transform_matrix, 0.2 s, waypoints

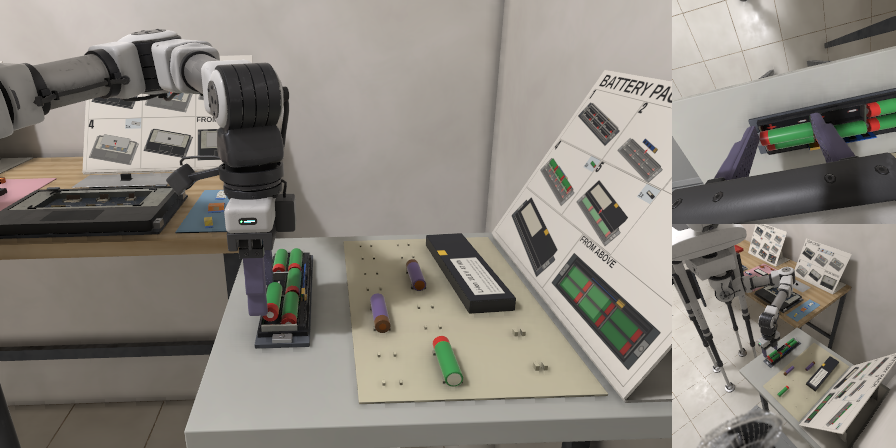R 621 12 45, 0 0 -100, -7 100 0, 64. Camera 739 -548 340, -5 93 -35, 100 4 -2
matrix: -0.998 -0.066 0.000 0.621 -0.066 0.998 -0.002 0.012 0.000 -0.002 -1.000 0.045; gripper: 0.064

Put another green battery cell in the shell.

matrix: -0.998 -0.066 0.000 0.620 -0.066 0.998 -0.002 0.012 0.000 -0.002 -1.000 0.033; gripper: 0.059
